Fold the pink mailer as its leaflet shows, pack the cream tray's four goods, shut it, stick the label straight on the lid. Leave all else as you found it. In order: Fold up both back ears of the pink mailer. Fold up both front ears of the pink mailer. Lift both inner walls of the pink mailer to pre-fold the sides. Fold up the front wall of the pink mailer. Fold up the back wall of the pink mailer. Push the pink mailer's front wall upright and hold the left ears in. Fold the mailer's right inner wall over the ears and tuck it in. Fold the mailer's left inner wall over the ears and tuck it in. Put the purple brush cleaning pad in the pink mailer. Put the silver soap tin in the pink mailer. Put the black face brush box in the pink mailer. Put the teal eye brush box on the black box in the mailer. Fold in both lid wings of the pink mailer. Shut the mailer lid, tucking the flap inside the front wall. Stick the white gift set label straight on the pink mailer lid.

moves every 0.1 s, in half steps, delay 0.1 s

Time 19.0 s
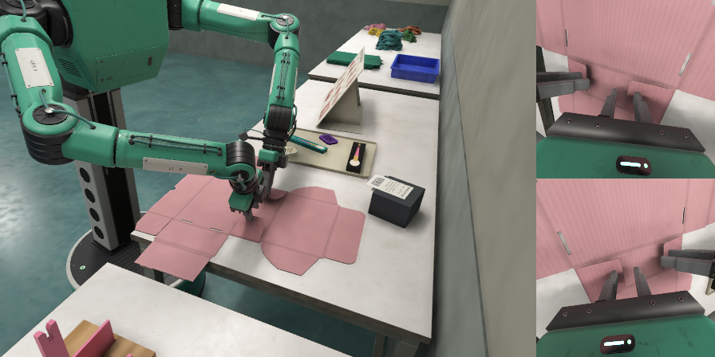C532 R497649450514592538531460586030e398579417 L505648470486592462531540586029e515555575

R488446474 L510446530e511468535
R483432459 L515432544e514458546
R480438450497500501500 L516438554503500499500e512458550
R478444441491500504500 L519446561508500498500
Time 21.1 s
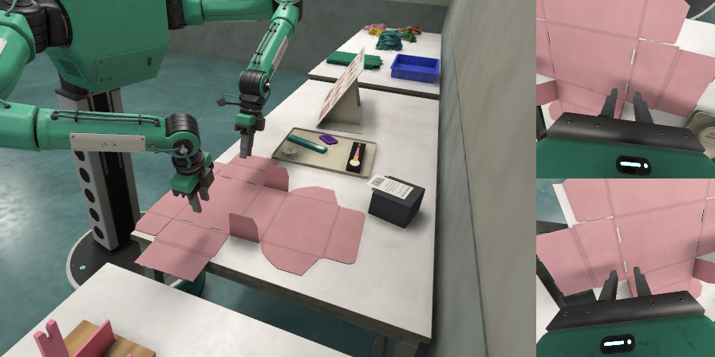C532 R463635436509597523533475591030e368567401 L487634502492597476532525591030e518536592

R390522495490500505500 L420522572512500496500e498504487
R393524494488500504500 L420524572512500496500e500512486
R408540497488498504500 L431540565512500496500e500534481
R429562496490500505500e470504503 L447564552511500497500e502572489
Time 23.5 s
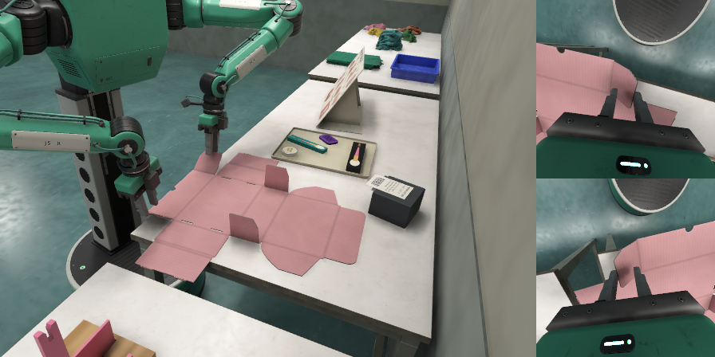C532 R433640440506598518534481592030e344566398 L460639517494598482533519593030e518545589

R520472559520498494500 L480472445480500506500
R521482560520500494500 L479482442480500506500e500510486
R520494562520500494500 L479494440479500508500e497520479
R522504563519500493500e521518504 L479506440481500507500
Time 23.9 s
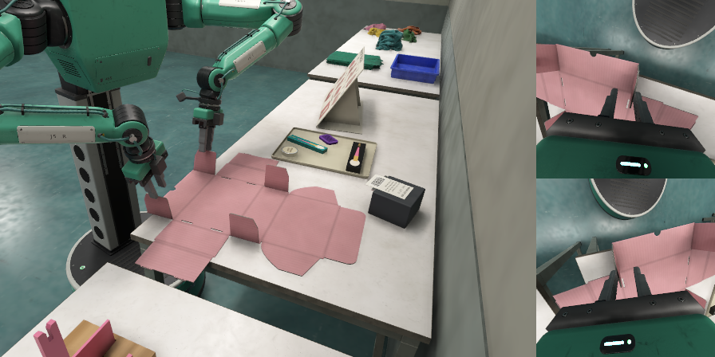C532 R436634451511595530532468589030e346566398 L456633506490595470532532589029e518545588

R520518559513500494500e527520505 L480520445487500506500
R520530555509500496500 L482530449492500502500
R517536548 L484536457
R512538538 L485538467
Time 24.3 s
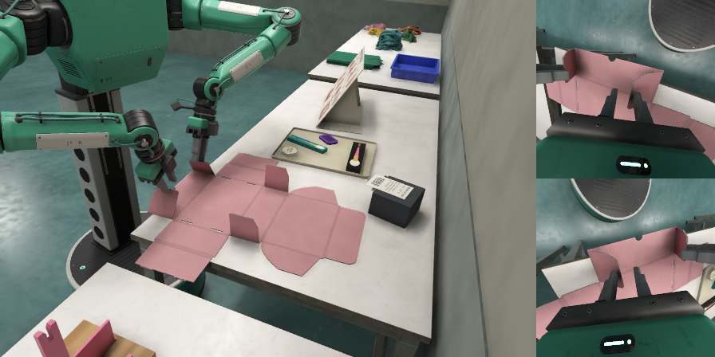C532 R441638462513592538531460586030e351570399 L452638494487592463530540587030e517551581

R507544530 L487544475
R505546522 L492546483
R504538512 L495538492e495526490
R500522504 L500522500e498512496
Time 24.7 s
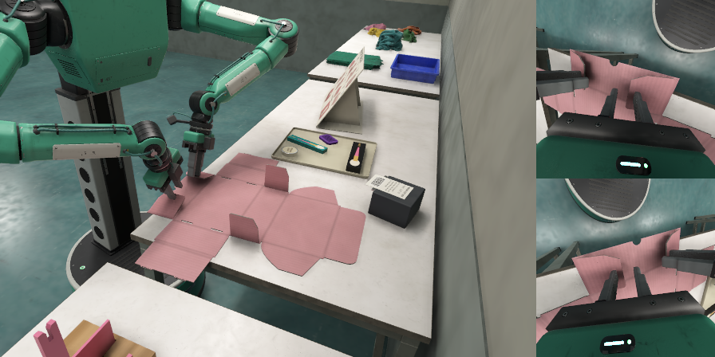C532 R442648468513591538531459586030e356576401 L450647489487592462530540586029e514559574

R495482490 L503484514e508484514
R490448475 L510448530e513462532
R485432460498500499500 L515432544e515448544
R480438450497500501500 L517438556503500499500e515444552
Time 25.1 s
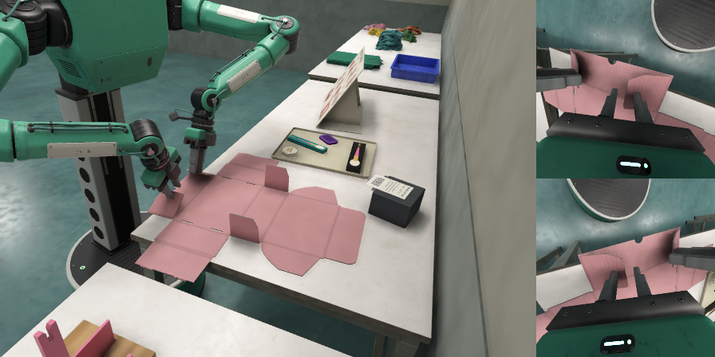C532 R441643464514591538531459586030e354575401 L452642493487592462530540586030e515557577

R478444441491500504500 L520446562508500498500
R477452443487500506500 L520454562514500497500
R484470464491500504500 L512472541511500497500
R494488487494500501500 L506488518
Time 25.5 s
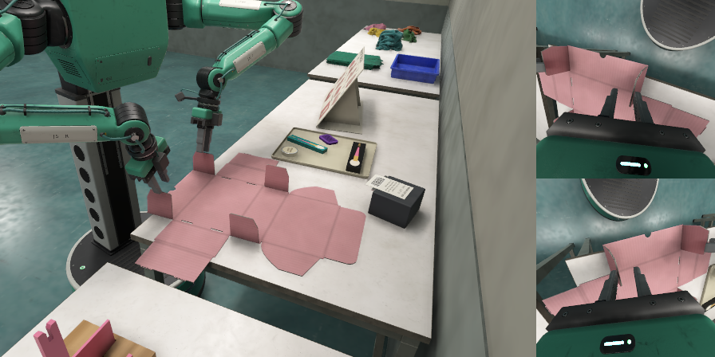C532 R437632452512594532532466588030e346566399 L456631505488594468531534589030e518546587

hold
L499500502
hold
hold
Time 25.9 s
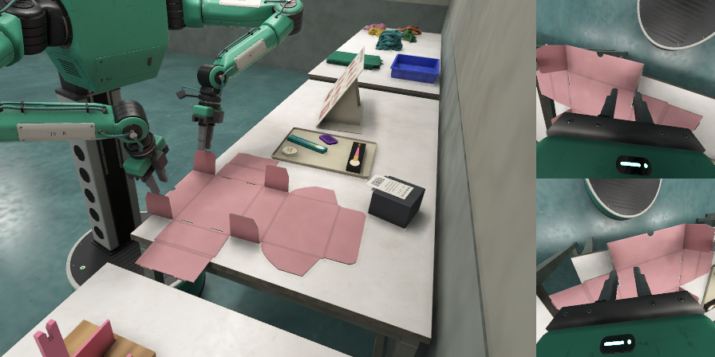C532 R437632452511594531532467589030e346565398 L456631506489594469531533589030e518544589

hold
L496500502
hold
hold
hold
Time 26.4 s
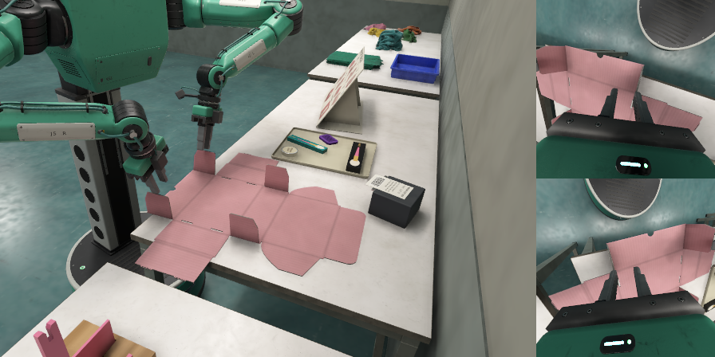C532 R437632452511594531532467589030e346565398 L456631506489594469531533589030e518544588

R523498463497500501500 L545498519501500498500
R547500421496500502500e530492497 L587498538504500498500e503470570
R552504398493500503500 L607506555508500498500e503464586
R539510395489500503500 L596514565511500497500e497480576
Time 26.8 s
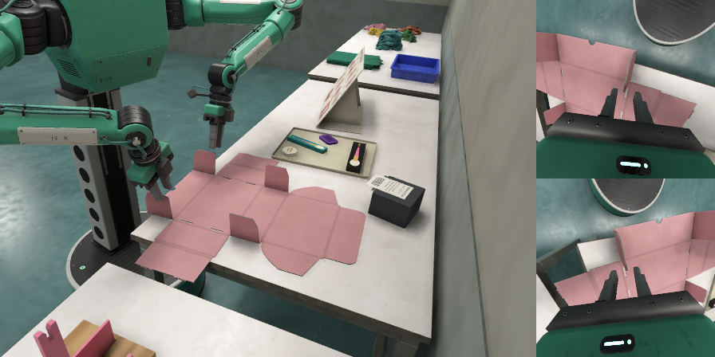C532 R443632441510595530532469589030e348565398 L467631510490595470531531590030e519541596

R524520390486500503500 L586522575513500494500e495492572
R513526385483500504500 L579526582516500493500
R505532386482500506500 L576530585516500493500e490522576
R505536390484500507500 L573538583516500493500
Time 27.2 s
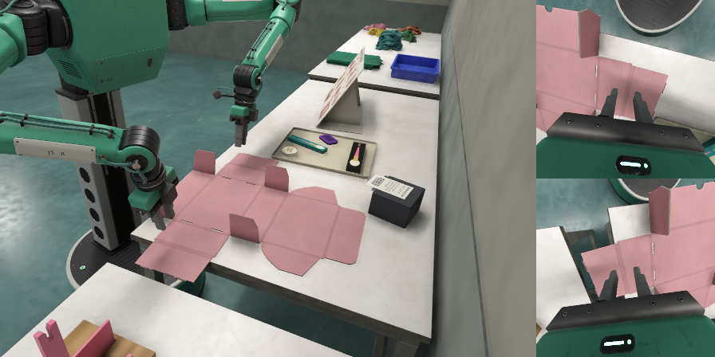C532 R448637418508598521533478592030e352564398 L486636526493598480532521592030e518538612

R507556413493500503500 L559560568515500495500
R506576438501500498500e516520508 L544578546515500495500e498550511
R501570468e518528509 L521568523e499554497
R500544493501500498500 L506546506
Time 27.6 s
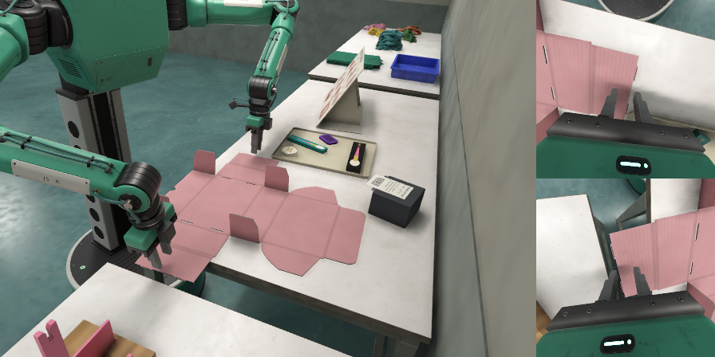C532 R449650401506598518533481593030e356567399 L497649538496599490533511594030e516546622

R500522507 L498522496
R499512509 L494508494
R504506517 L492504486
R507502519 L489504479
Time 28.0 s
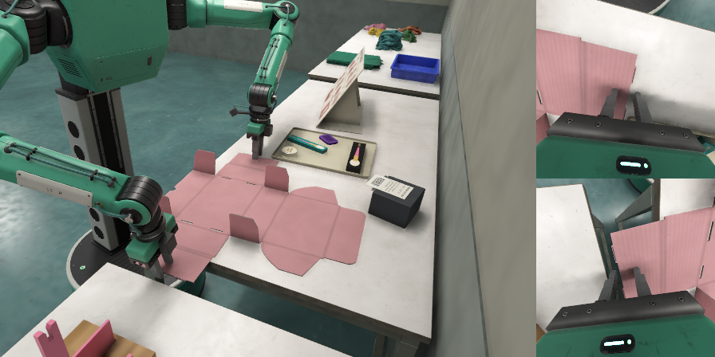C532 R450654402507598518533481592030e357570400 L497653538497600491533510594030e516551621

R504500512 L490504482
hold
R500498504
hold
L492502490
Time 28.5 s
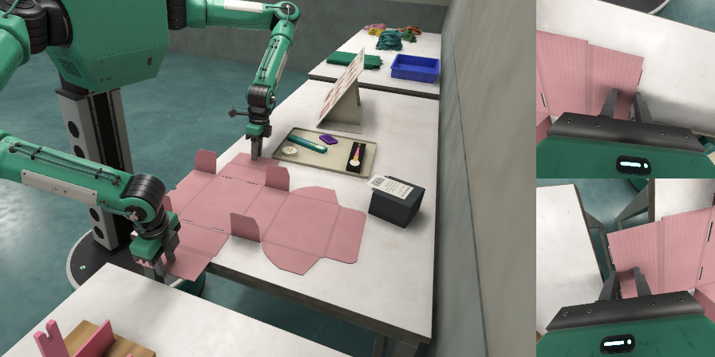C532 R450655404506598518533481593030e358571400 L497653536497600492533508594030e517551618

R500498507 L492502486
R503498511 L492502483
hold
hold
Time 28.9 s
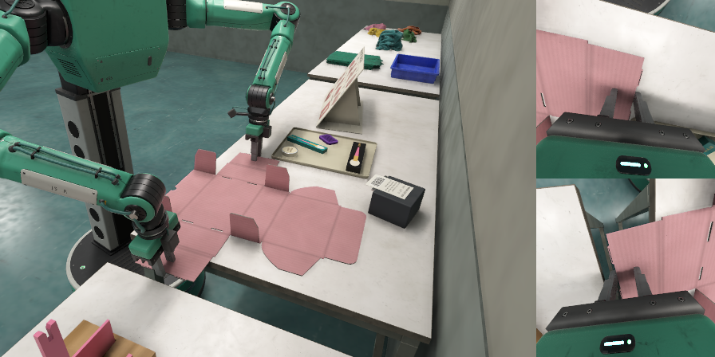C532 R450655403506598517533482593031e358571400 L497653536498600493533508594031e517551617

hold
R503492511 L495494492
R502486508 L495486497
R502478508 L495476497
R503470511 L494468494
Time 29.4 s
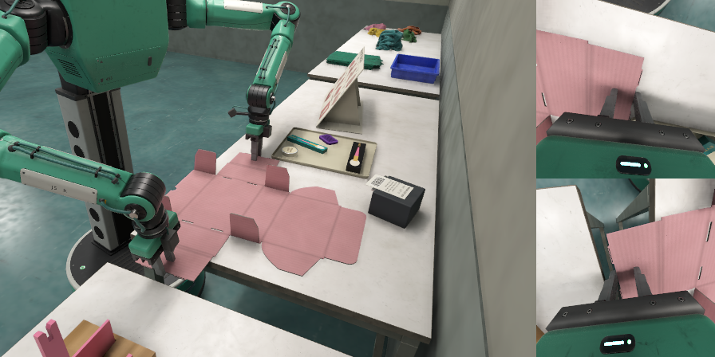C532 R450654403506598517533482593030e358570400 L497653535497600492533508594030e517551618

R504460517 L494458487492500502500
R506454525 L491452480489500503500e499478509
R509450534 L489446469485500505500
R515448544508500498500 L483444459481500507500
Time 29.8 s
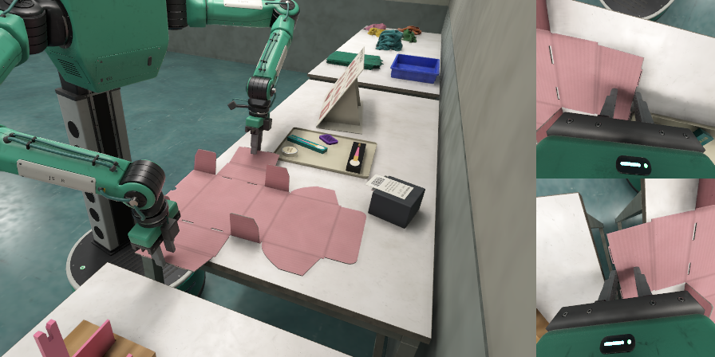C532 R451647405506598517533482593030e357568399 L496645534496599489533512594030e516547621

R519452557515500495500 L479450447476500509500
R520456562521500492500e506496499 L479456440474500507500
R523462569524500491500e507498500 L474466432476500509500e506504483
R525474577524500491500 L471480425476500509500e507508462
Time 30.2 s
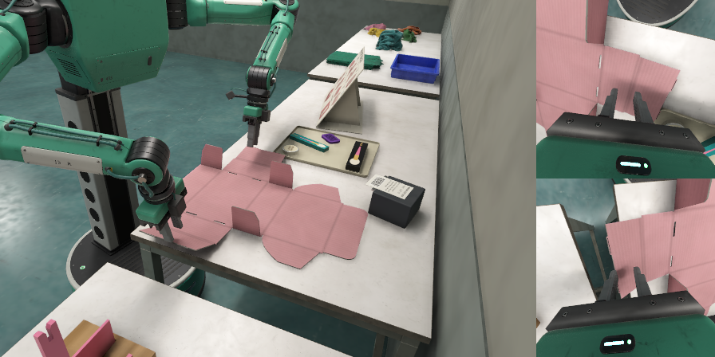C532 R454637415509596525532473591030e357566399 L493635524491596475532527591030e516546622

R527498581519498493500 L470504420480500506500
R524518571516500493500 L474520432485500505500
R505504515513500494500 L494504487488500504500
R480484450509500496500 L517482553488500504500
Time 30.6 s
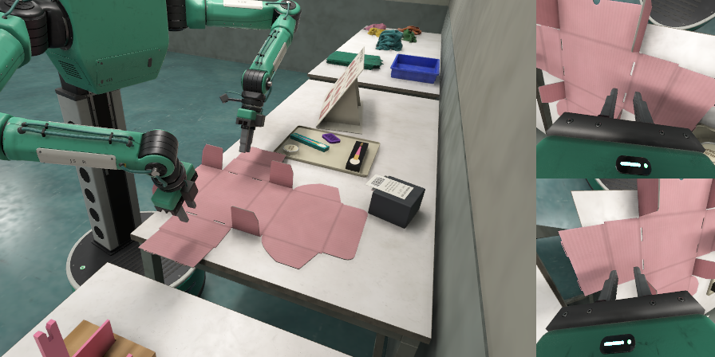C532 R460636430514591538530459586030e361569400 L487635509487592462530540586030e518549613

R466482415507500497500e470490495 L527484592491500504500e471492614
R465502417506500499500e478494498 L528504595494500501500e469496603
R467522416e486500500 L529522586497500501500e472502584
R474528428500500500506 L524528571500500500506
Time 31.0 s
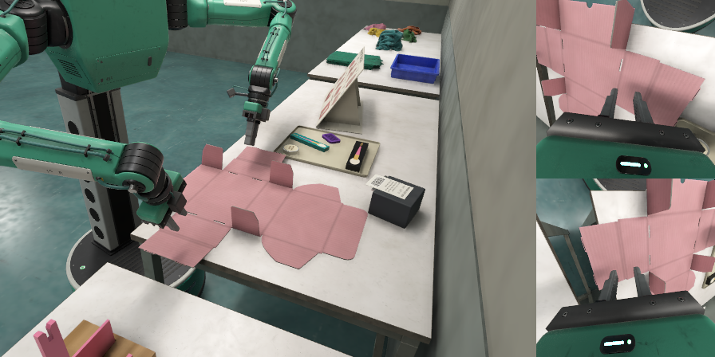C532 R455634417516589544530454584030e354568399 L492633523485588456530547583030e513549632

R486514458500500500500 L513514539500500500500
R495502492 L501502510
R505512522 L490512482
R511528535498500499488 L485528467500500500488
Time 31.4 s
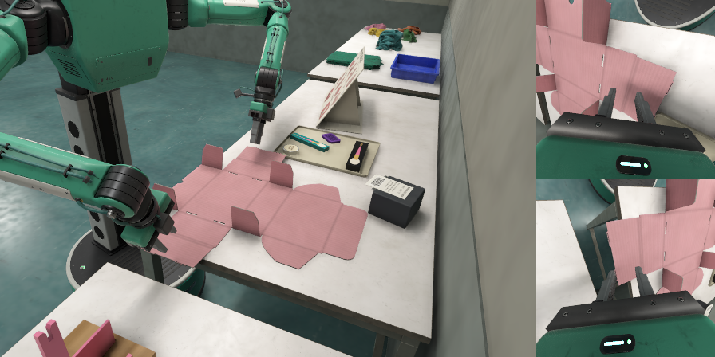C532 R452638408515588545530453583036e353569399 L495637532485588455529547583036e510550641

R509524531 L489524469
R504508519500500500464 L494508482501500498475
R502496513494500501500 L495498492506500499500
R501494510489500503500 L495494497509500496500
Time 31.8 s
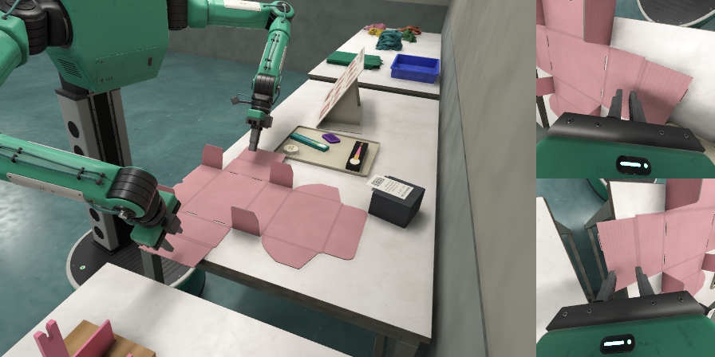C532 R454642413516588544529453583036e354571400 L493641526485588456529547583002e512552634

hold
L498498499
hold
hold
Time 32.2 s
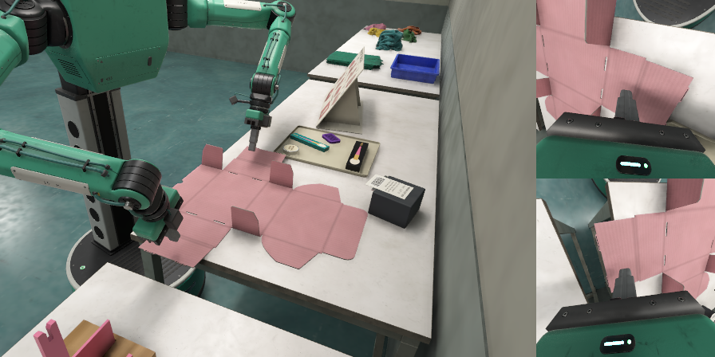C532 R454642414514591540530458585000e355570400 L493641525486590460530543585000e513552631

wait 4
L500498500
hold
hold
hold
R490504496488502504520 L511504521515502495520
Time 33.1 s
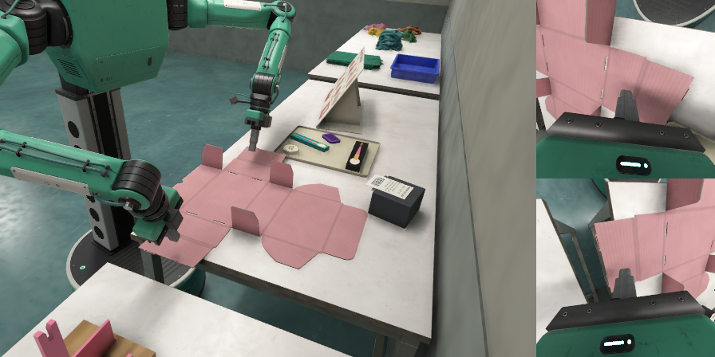C532 R454642414514591540530457585000e355570400 L493641525486590460530543585000e513552631

R484512492475504510500 L521510542528502489500e508476479
R480514490471504513500 L527510552535504486500
R480514490471504513500 L526510554535504486500
R480514490469504511500 L527510555533504488500
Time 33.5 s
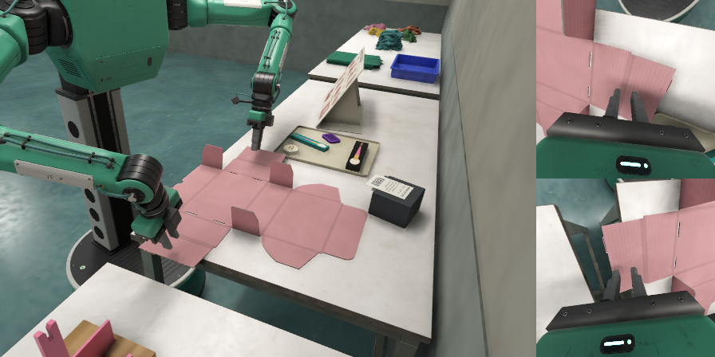C532 R452644412510596527534471590020e355569399 L497643532491596474534527590020e514548628

R482516491470504510500e513490498 L527512552533504488500
R483526489476504509500e516498501 L524522548531504489500
R485534490481504507500e515504502 L521530539525504490500
R489532495490502505500 L510528525
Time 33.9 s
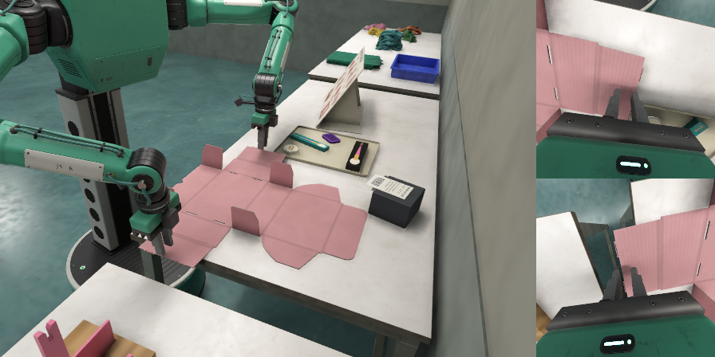C532 R448648410503600507538492592020e357567399 L503646542499600498538503593020e516546624

R497516501 L500516507
R500506507 L497508498
R503500514 L494502491
R503500514 L493502489
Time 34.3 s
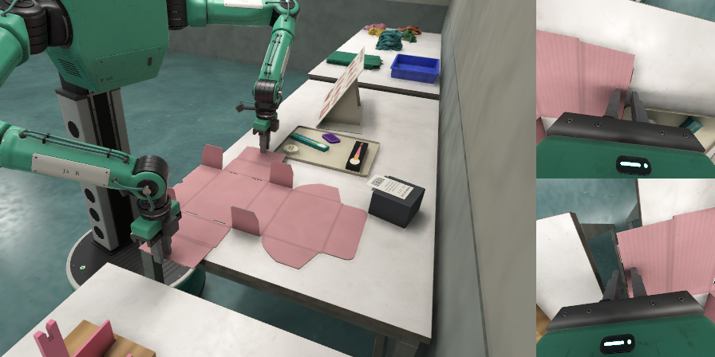C532 R447653410501600502539497592020e358568399 L504650545502600503538496592020e516547622

R504500512 L494502487
R502498508 L494500491
hold
hold
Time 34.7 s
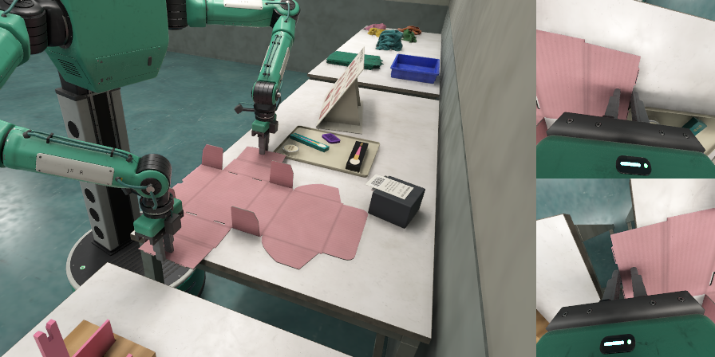C532 R448653411501600502539498592020e359569400 L503651543502600504538496592020e517548619

R502498508 L496498495
L494498494
R503498511
hold
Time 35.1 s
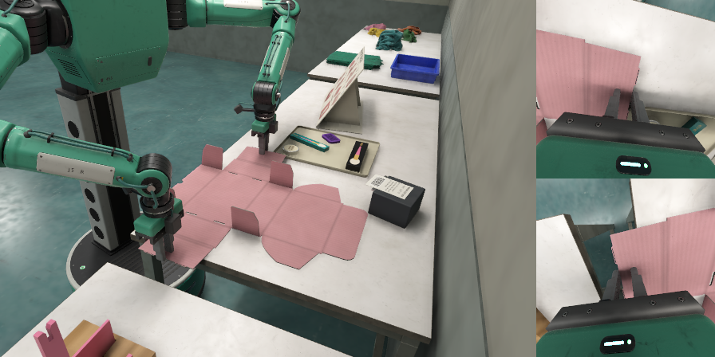C532 R448653411501600502539498592021e359569400 L503651543502600504538495592020e517548619

hold
R503484511504500498500 L495490492488500504500
R504470512508500495500 L494480491479500508500
R506458518513500494500 L492468486478500510500
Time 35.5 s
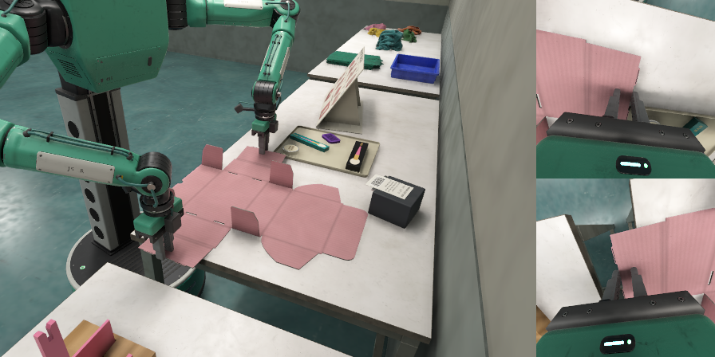C532 R448651412501600502539498592021e359568400 L503650543500600501538499592021e517548620

R507456523516498493500 L490458482480500509500e494484529
R510454530520498491500 L487452471479500508500
R513454536522500490500 L483452463476500509500
R517458544525500490500 L480456457475500510500
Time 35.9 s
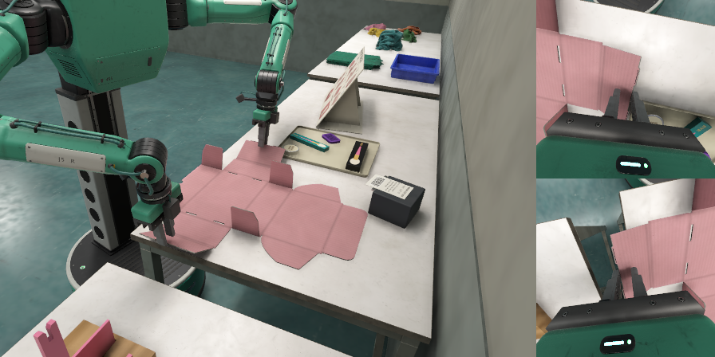C532 R449642415505599512538487591020e356566399 L502641539495599488538513592020e515545628

R516466538522500490500 L482466461478500510500
R510476525516500493500 L490476475484500507500
hold
hold
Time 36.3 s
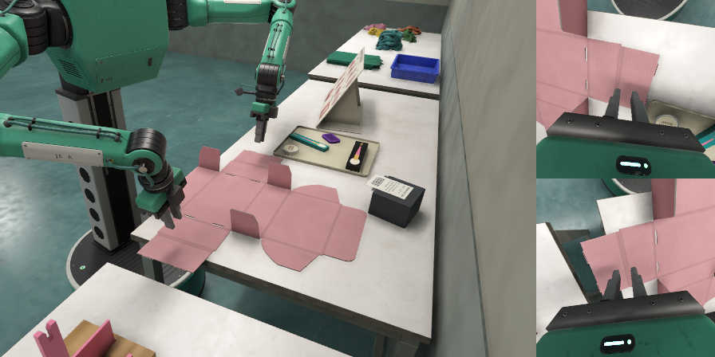C532 R452636422510596525537473589020e355566399 L499635532489596475537527589020e514545631

hold
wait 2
R498498499
Re503494499
hold
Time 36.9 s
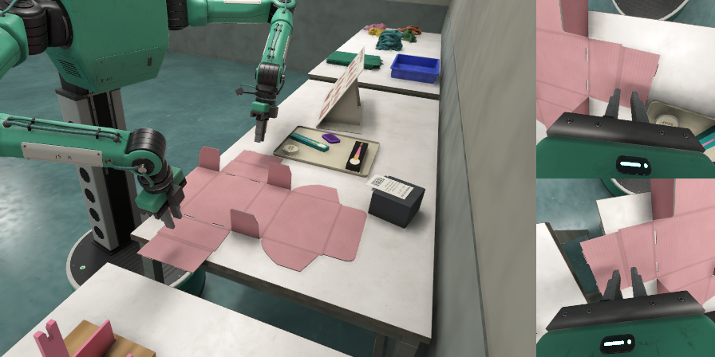C532 R452636422510596525537473589020e355566399 L499635533489596475537528589020e513545632

hold
hold
R490518470485498505530 L507524523510498495510
R485542441472498511500 L513552543522498490500
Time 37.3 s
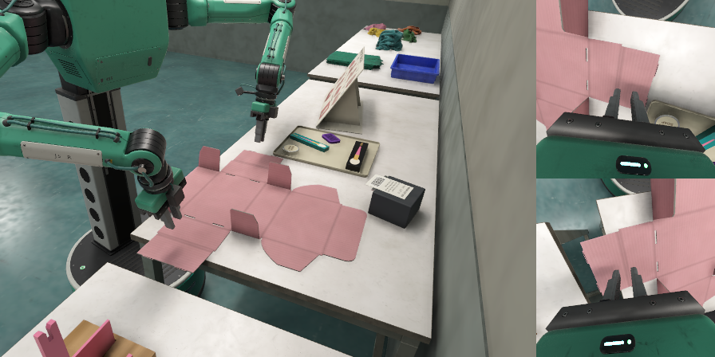C532 R452637421510596525537473589022e355565399 L499636533490596475537527589021e513545631

R484560438472498511500 L514570546524498491500
R487566452479498508500 L511570535519498493500e508520468
R493558474488498504500 L503556521510498495500e507516469
R499538494 L499534506
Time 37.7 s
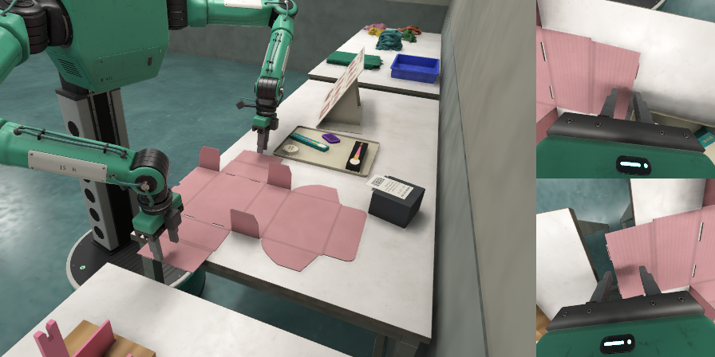C532 R450649409503600507537492593050e357567399 L502650541496599490536511593030e515548627

R499520509 L495518497
R503504514 L495506492
R505500515 L492502486
R505498515 L491502480
